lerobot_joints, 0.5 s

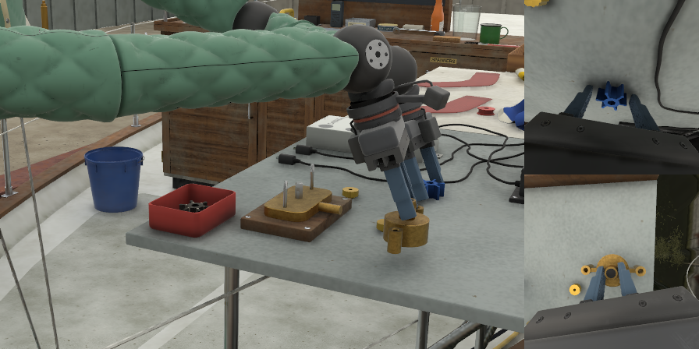R joints 66 33 -75 86 -125 74 48, 934 -117 80, 37 3 -93, 9 -100 0, 23. L joints 60 35 -71 86 -129 70 36, 928 180 16, 39 -9 -92, 24 97 1, 66. Torso joints 771. Camera 1072 -1118 424, -31 90 -29, 94 33 2
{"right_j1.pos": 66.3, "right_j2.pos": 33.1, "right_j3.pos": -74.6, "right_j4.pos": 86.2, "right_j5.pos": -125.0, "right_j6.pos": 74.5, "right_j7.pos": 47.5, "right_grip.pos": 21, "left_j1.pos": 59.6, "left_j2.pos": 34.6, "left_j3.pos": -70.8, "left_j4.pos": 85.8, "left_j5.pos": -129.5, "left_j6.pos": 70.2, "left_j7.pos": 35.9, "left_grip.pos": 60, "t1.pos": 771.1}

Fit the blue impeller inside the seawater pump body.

{"right_j1.pos": 66.4, "right_j2.pos": 33.1, "right_j3.pos": -74.6, "right_j4.pos": 86.3, "right_j5.pos": -125.0, "right_j6.pos": 74.6, "right_j7.pos": 47.5, "right_grip.pos": 0, "left_j1.pos": 59.6, "left_j2.pos": 34.6, "left_j3.pos": -70.8, "left_j4.pos": 85.8, "left_j5.pos": -129.4, "left_j6.pos": 70.2, "left_j7.pos": 35.9, "left_grip.pos": 34, "t1.pos": 771.3}
